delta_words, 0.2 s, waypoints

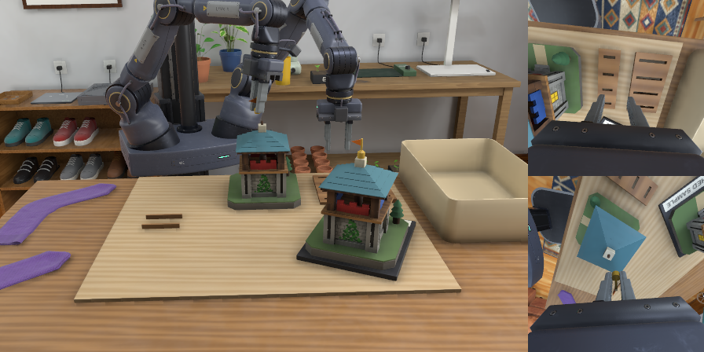R -22 324 1221, -15 98 -10, 58 0 -82, 13. L 188 448 1282, 0 100 0, 100 0 2, 40. Base. Camera 588, -1 38 92, 100 2 0

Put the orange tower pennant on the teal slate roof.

R right 11 away 18 cw 11 close 13 L left 1 tipaway 0 B500500500
